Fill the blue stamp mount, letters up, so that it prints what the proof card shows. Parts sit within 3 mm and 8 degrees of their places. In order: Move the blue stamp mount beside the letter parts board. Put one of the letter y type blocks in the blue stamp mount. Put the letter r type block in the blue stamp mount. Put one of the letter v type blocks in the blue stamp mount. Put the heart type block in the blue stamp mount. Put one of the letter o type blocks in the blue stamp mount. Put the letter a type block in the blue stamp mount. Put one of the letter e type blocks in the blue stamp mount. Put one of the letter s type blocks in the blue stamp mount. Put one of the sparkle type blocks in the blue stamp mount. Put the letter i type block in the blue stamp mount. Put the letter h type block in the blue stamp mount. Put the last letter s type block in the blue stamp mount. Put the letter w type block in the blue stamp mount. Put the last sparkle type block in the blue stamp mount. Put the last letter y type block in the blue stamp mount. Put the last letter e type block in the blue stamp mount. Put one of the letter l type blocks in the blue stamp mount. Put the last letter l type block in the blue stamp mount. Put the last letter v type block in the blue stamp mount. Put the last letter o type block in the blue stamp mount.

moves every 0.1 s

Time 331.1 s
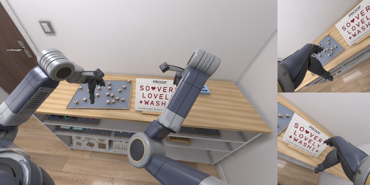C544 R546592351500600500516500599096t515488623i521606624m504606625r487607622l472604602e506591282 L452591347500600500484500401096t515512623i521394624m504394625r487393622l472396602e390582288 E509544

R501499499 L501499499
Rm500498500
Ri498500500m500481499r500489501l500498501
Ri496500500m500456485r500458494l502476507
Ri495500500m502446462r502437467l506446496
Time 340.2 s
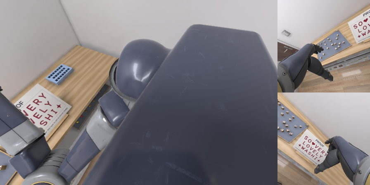C558 R385587292500600500404500527072t515488623i515606624m506544575r490540566l478539560e449586245 L378587198500600500596500473096t515512623i521394624m504394625r487393622l472396602e429577130 E425558

E570493
E598490
E623487
E643485
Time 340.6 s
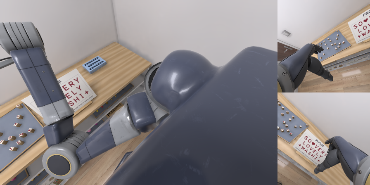C556 R415588330500600500421500561072t515488623i515606624m506544575r490540566l478539560e457587263 L374587246500600500579500439096t515512623i521394624m504394625r487393622l472396602e396578164 E447556

E658484
E666483
E667483
E662484
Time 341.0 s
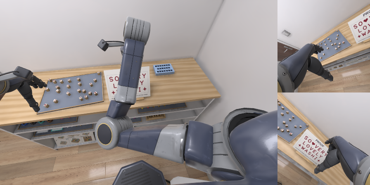C552 R499589361500600500479500598072t515488623i515606624m506544575r490540566l478539560e487588282 L413589323500600500521500402096t515512623i521394624m504394625r487393622l472396602e376579246 E488552

E649485
E631487
E607489
E579492
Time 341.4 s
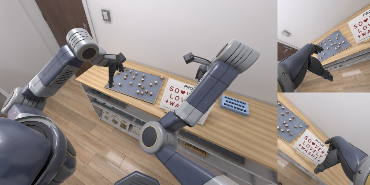C548 R573590338500600500538500592072t515488623i515606624m506544575r490540566l478539560e518589280 L480590356500600500462500407096t515512623i521394624m504394625r487393622l472396602e407580313 E522548

E549495
hold
hold
hold
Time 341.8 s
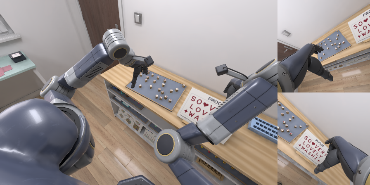C547 R589591324500600500553500585072t515488623i515606624m506544575r490540566l478539560e526589276 L501590357500600500447500415096t515512623i521394624m504394625r487393622l472396602e421580327 E532547

hold
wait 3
Li499500500m500504500
Li498500500m500524497r500516501l500505502
Li496500500m501550480r500544493l502529507
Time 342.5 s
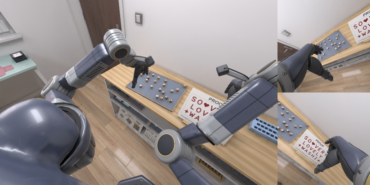C547 R590591324500600500553500585072t515488623i515606624m506544575r490540566l478539560e526589276 L502590357500600500447500415096t515512623i520394624m504403625r488398622l472397603e422580327 E532547

Li495500500m502554456r502561465l506557491
Lm502532457r503546448l507557463
Lm501511475r502518459l505532453
Lr501503483l501506470
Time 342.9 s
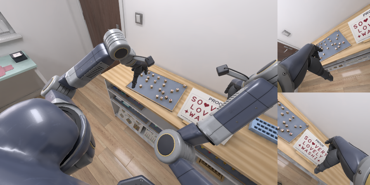C547 R590591324500600500553500585072t515488623i515606624m506544575r490540566l478539560e526589276 L502590357500600500447500415071t515512623i515396624m506456578r490459572l479463566e422580327 E532547

Lm500501495l500499488
Lr500500498l500499497
Lr500500495l500500498 B501501496
Lr500499496 B503502489
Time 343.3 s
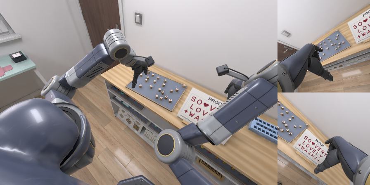C547 R590591324500600500553500585072t515488623i515606624m506544575r490540566l478539560e526589276 L502590357500600500447500415071t515512623i515396624m506456574r490460567l479461560e422580327 E532547

Lr500500498 B507504480
Lr500500499 B510505470
B513506461
B515508453
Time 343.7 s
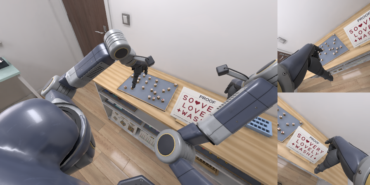C547 R590591324500600500553500585072t515488623i515606624m506544575r490540566l478539560e526589276 L502590357500600500447500415071t515512623i515396624m506456574r490460566l479461560e420580325 E532547

B518509446
B520510440
B522511434
B523512429
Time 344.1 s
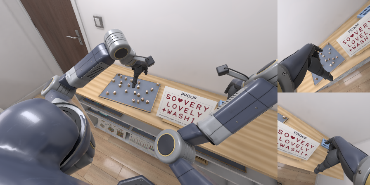C547 R590591324500600500553500585072t515488623i515606624m506544575r490540566l478539560e525589276 L502590357500600500447500415071t515512623i515396624m506456574r490460566l479461560e419580324 E532547

B525512424
B526512422
B526513420
B526513419
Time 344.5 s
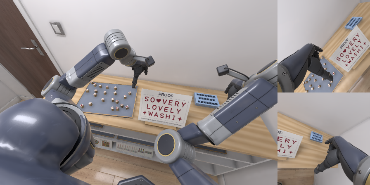C547 R590591324500600500553500585072t515488623i515606624m506544575r490540566l478539560e525589275 L502590357500600500447500415071t515512623i515396624m506456574r490460566l479461560e419580323 E532547

B527513419
B526512421
B525512423
B524512427
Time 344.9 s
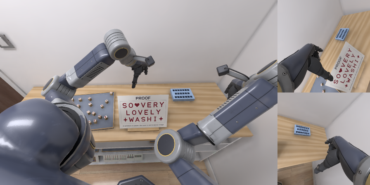C547 R590591324500600500553500585072t515488623i515606624m506544575r490540566l478539560e525589275 L502590357500600500447500415071t515512623i515396624m506456574r490460566l479461560e419580323 E532547

B523511432
B521510437
B518509443
B516508451
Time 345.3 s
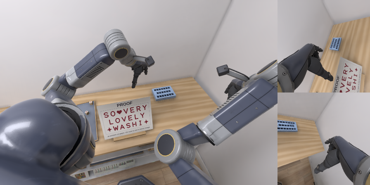C547 R590591324500600500553500585072t515488623i515606624m506544575r490540566l478539560e526589275 L502590357500600500447500415071t515512623i515396624m506456574r490460566l479461560e422580327 E532547

B513507459
B511506467
B508504475
B505503485
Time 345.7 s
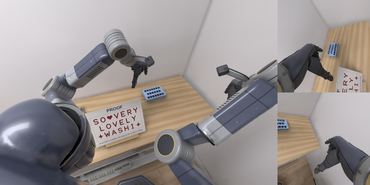C547 R590591324500600500553500585072t515488623i515606624m506544575r490540566l478539560e526589275 L502590357500600500447500415071t515512623i515396624m506456574r490460566l479461560e421580326 E532547

hold
hold
hold
hold
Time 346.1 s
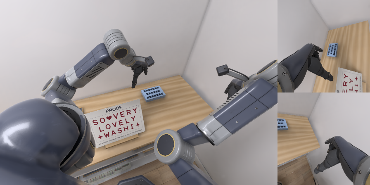C547 R590591324500600500553500585072t515488623i515606624m506544575r490540566l478539560e527589276 L502590357500600500447500415071t515512623i515396624m506456574r490460566l479461560e422580328 E532547

hold
hold
hold
hold
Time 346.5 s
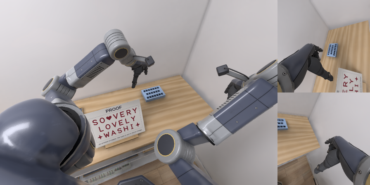C547 R590591324500600500553500585072t515488623i515606624m506544575r490540566l478539560e526589276 L502590357500600500447500415071t515512623i515396624m506456574r490460566l479461560e422580327 E532547

hold
L504507504500497500500t500495501i500505501
L508516511501493500500
L514527518501488500500t500494501
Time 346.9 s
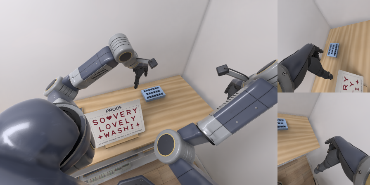C547 R590591324500600500553500585072t515488623i515606624m506544575r490540566l478539560e527589276 L504595361500600500453500412062t515508624i515404627m506456574r490460566l479461560e424582328 E532547

R501500499 L518535524501484499500t500488502i500506501m500500499r500500499l500500499
L520542529502482499500t500498500i500496498m500500501r499500500l501500500e521514506
L521545531502481500500t500490501i500502500m500500499r500500499l500500499
L522545531502480500500t500478501i500515501m500500497r500500497l500499498
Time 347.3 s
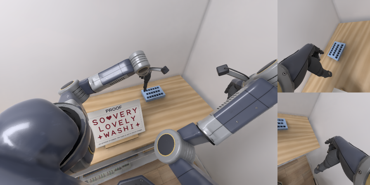C547 R590591324500600500553500585072t515488623i515606624m506544575r490540566l478539560e526589276 L513614374500600501479501402049t515498625i516411628m506456573r490460565l479461559e433588330 E532547

L522545532502480500500t500501500i500493498m500501500r500500501l500499500
L522546532503480500500t500512499m500500502l500500501e536511506
L522546532503480500500t500516498m500500502r500500502e540509506
L522546532503480500500e545508505
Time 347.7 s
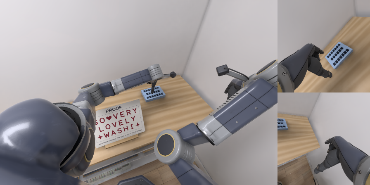C547 R590591324500600500553500585072t515488623i515606624m506544575r490540566l478539560e526589276 L522634389499600504509504400057t515504625i516407627m506456574r490460566l478461559e448593333 E532547

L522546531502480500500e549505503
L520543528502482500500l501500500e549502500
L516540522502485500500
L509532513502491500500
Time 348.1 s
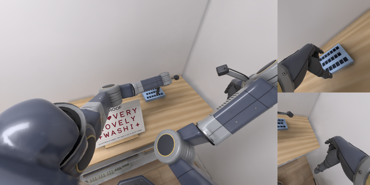C547 R590591324500600500553500585072t515488623i515606624m506544575r490540566l478539560e526589276 L529651399498600505531506405058t515505624i516407627m506456574r490460566l479461559e469595333 E532547

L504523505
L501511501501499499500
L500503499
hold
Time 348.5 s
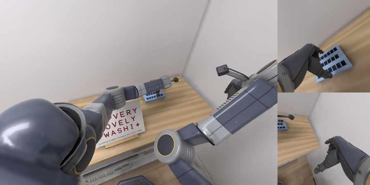C547 R590591324500600500553500585072t515488623i515606624m506544575r490540566l478539560e526589276 L530658401498600506534506406058t515505624i516407627m506456574r490460566l479461559e473596332 E532547

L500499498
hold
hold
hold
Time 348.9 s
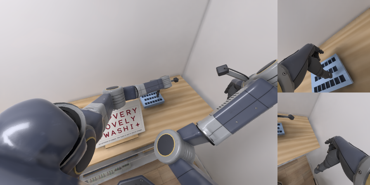C547 R590591324500600500553500585072t515488623i515606624m506544575r490540566l478539560e526589276 L530658401498600506534506406058t515505624i516407627m506456574r490460566l479461559e473596332 E532547

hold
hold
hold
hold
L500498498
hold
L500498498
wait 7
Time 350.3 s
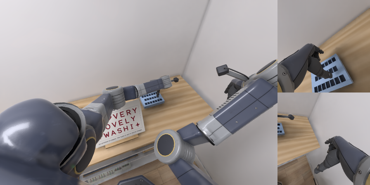C547 R590591324500600500553500585072t515488623i515606624m506544575r490540566l478539560e526589276 L530657401498600506534506406058t515505624i516407627m506456574r490460566l479461559e472596332 E532547

L498499491499500502500
L497499483498500504500
L495500475498500506500
L494500470498499508500e498503498
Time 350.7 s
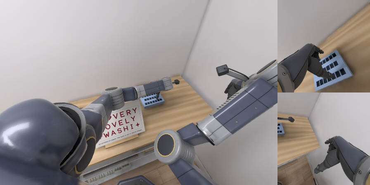C547 R590591324500600500553500585072t515488623i515606624m506544575r490540566l478539560e526589276 L529657396494600504533506406058t515505624i516407627m506456574r490460566l479461559e471598331 E532547

L494499473498499507500e499501499
L496499481498500505500
L498500490
hold
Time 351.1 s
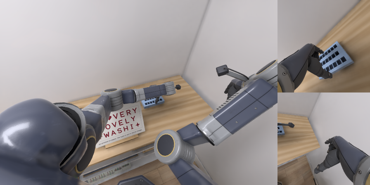C547 R590591324500600500553500585072t515488623i515606624m506544575r490540566l478539560e526590276 L527658386485599502533506406058t515505624i516407627m506456574r490460566l479461559e470599331 E532547

hold
hold
hold
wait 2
L500501499
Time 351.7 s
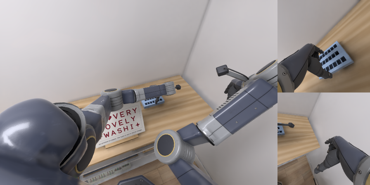C547 R590591324500600500553500585072t515488623i515606624m506544575r490540566l478539560e526590276 L527658386485599501533506406058t515505624i516407627m506456574r490460566l479461559e470599331 E532547

L500505500500499501500
L499508501
L499510501
L499511501500499500500
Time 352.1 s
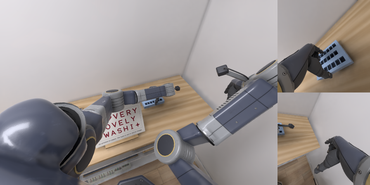C547 R590591324500600500553500585072t515488623i515606624m506544575r490540566l478539560e526589276 L526661387484599501534506406058t515505624i516407627m506456574r490460566l479461559e471600330 E532547

L500511500
L500509499
L500506498
L500503499
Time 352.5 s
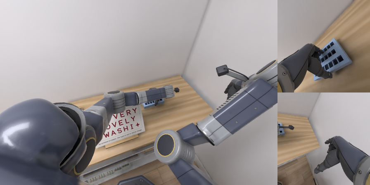C547 R590591324500600500553500585072t515488623i515606624m506544575r490540566l478539560e526589276 L526665387484599501535506406058t515505624i516407627m506456574r490460566l479461559e473601329 E532547

L500500499
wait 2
Lt500495500
Li500496498
Lt500499500
hold
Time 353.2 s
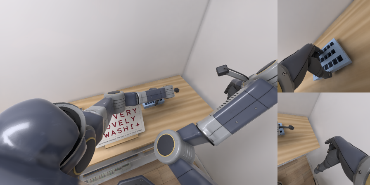C547 R590591324500600500553500585072t515488623i515606624m506544575r490540566l478539560e526589276 L526666387484599501535506406056t515503624i516406627m506456574r490460566l479461559e473601329 E532547

Lt500491501i500499500m500500499r500500499
Lt500482501i500507501m500500497r500500497l500500498
Lt500476501i500515502
L500498499t501479500m500500497r500500497l501500497
L500496500i501517502m500500497r500500497
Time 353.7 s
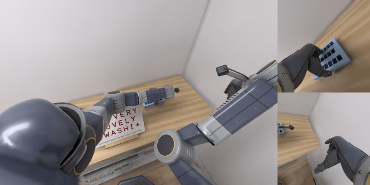C547 R590591324500600500553500585072t515488623i515606624m506544575r490540566l478539560e526589276 L526666387484599501535506406052t515498625i515406627m506456571r490460563l479461557e473601329 E532547

L500495499m500500497r500500497l501499498
L500493499m500500497r500500497l500500498
L500494499t500481500i500517501m500500497r500500497l500500498
L500496498
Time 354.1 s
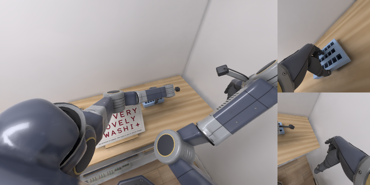C547 R590591324500600500553500585072t515488623i515606624m506544575r490540566l478539560e526590276 L527663387484599501535507406045t515495625i515412628m506456567r490460560l479461554e473600330 E532547

L498500499t501481499m500500497r500499497l500499498
L498501500t501482499i501509500m500500497l500499498
Lt501485498i501507498m500499498
Li500506498m500499498r500499499l500499499
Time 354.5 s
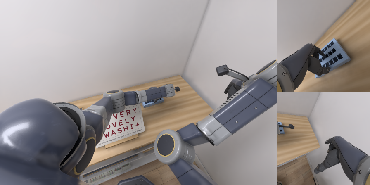C547 R590591324500600500553500585072t515488623i515606624m506544575r490540566l478539560e526590276 L527663387485599501535506406029t515484625i516424628m506456564r490459557l479460552e472600330 E532547

Lt501488498
Li500500499r499498499l500499499
hold
Lt501494499i500499500
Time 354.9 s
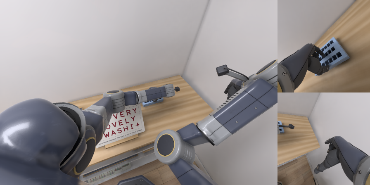C547 R590591324500600500553500585072t515488623i515606624m506544575r490540566l478539560e526590276 L527663387485599501535506406020t515477624i516428626m506455562r490458556l478458551e472600330 E532547

Lt500502500i499493501m500500501
Lt500508501i499487501m500500502r500500501l501501501
Lt500509501i500488500m500501504r500501503l501501503
Lt500488499i500512498m500501504r500501504
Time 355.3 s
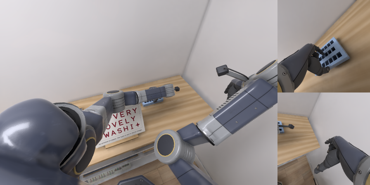C547 R590591324500600500553500585072t515488623i515606624m506544575r490540566l478539560e526590276 L526663388484599501535506407031t515482624i515416627m506456565r490458557l479459552e472600330 E532547

Lt501483498i501518497
Lr500500501
L500500499t501489498i501506499
Lt501490498i500503500
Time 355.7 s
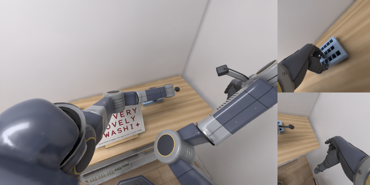C547 R590591324500600500553500585072t515488623i515606624m506544575r490540566l478539560e526590276 L527664387484599501535506406010t515470624i516434624m506456567r490459560l479459554e472601330 E532547

Lt501491498i500503500m500500499r500500499
Lt501491497i500503499
Lt501494498i500501499l500500499
L500497499t500498499i499498500
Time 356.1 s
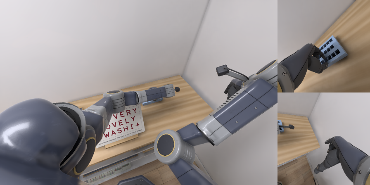C547 R590591324500600500553500585072t515488623i515606624m506544575r490540566l478539560e526590276 L527664387484599501535506406004t516466622i516437623m506456566r490459559l478459554e473601330 E532547

L499492500500500500500t500507501i499492501m500500502r500500502l501500501
L498488504t499519502i499484502r500500504l501501504
L495488513499501499500t499524502i499482501m500500507r500501503l500501503
L493490519498501499500i500488501r500500502
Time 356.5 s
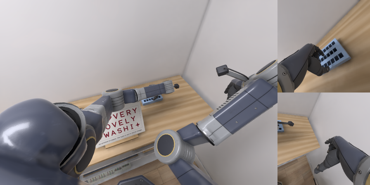C547 R590591324500600500553500585072t515488623i515606624m506544575r490540566l478539560e526590276 L525659391485599500534505406032t515485624i515419625m506457571r490459562l478460556e472599331 E532547

L494493517498501499500m500500505r500500502l500500502
L496496511r500500502
L497498505500500499500r500500502
Lr500500502l500500501
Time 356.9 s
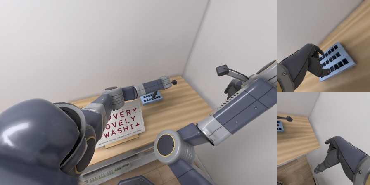C547 R590591324500600500553500585072t515488623i515606624m506544575r490540566l478539560e526589276 L523658396486599498534503406039t515490624i515416626m506457574r490459565l478460558e471597332 E532547

L500499499500500500500r500501501
Lr500501501
Ll501501501
hold
L500499498
L500499499
